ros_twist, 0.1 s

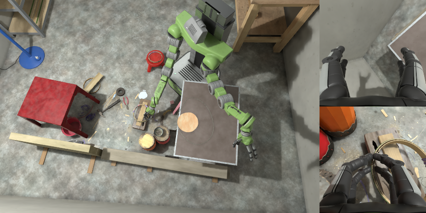R 658 -4 100, 61 10 -78, 28 -95 10, 0, tips 18 -6 146, 18 7 146, -18 10 147, -18 -10 146. L 403 803 803, 33 52 -78, -7 -81 -58, 126, tips 18 74 147, 18 -74 147, -18 -74 147, -18 74 147. Camera 861 624 2246, -17 -28 -95, -74 67 -6

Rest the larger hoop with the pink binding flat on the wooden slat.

right_twist: {linear: {x: 0.003, y: 0.003, z: -0.027}, angular: {x: 0.00, y: 0.00, z: 0.00}}
right_gripper: {position: 0.000}
right_thumb: {thumb_x: 0.000, thumb_y: 0.000, thumb_z: 0.000}
right_index: {index_x: 0.000, index_y: 0.000, index_z: 0.000}
right_middle: {middle_x: 0.000, middle_y: 0.000, middle_z: 0.000}
right_ring: {ring_x: 0.000, ring_y: 0.000, ring_z: 0.000}
left_twist: {linear: {x: 0.000, y: 0.000, z: 0.000}, angular: {x: 0.00, y: 0.00, z: 0.00}}
left_gripper: {position: 0.126}
left_thumb: {thumb_x: 0.000, thumb_y: 0.000, thumb_z: 0.000}
left_index: {index_x: 0.000, index_y: 0.000, index_z: 0.000}
left_middle: {middle_x: 0.000, middle_y: 0.000, middle_z: 0.000}
left_ring: {ring_x: 0.000, ring_y: 0.000, ring_z: 0.000}
